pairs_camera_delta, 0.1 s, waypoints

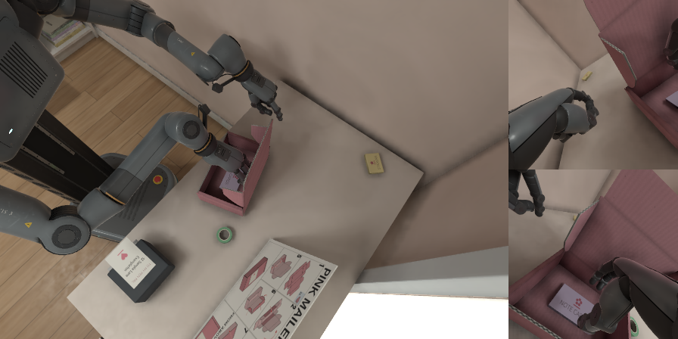R -62 -6 864, 0 38 93, 93 33 -14, 58, tips 17 7 123, 27 82 125, 6 81 125, -16 81 121. L 26 -190 919, 4 39 92, -94 -29 16, 0, tips 35 -77 94, 30 -110 120, 6 -40 65, -13 -37 60. Base. Camera 878, 1 -38 -92

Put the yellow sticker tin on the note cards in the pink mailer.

R: position x=-27 y=-4 z=-28 rotation rx=-0.1 ry=-0.6 rz=+0.2 grip=+8 thumb thumb_x=+0 thumb_y=-2 thumb_z=+0 index index_x=+1 index_y=+6 index_z=+0 middle middle_x=+0 middle_y=+7 middle_z=+0 ring ring_x=-1 ring_y=+8 ring_z=+0 | L: position x=-1 y=+0 z=+0 rotation rx=+0.0 ry=+0.2 rz=-0.2 thumb thumb_x=+1 thumb_y=+0 thumb_z=+0 index index_x=+0 index_y=+0 index_z=+0 middle middle_x=+0 middle_y=+1 middle_z=+0 ring ring_x=+0 ring_y=+0 ring_z=+0 | base forward=+0 left=+0 turn_left=+0.0
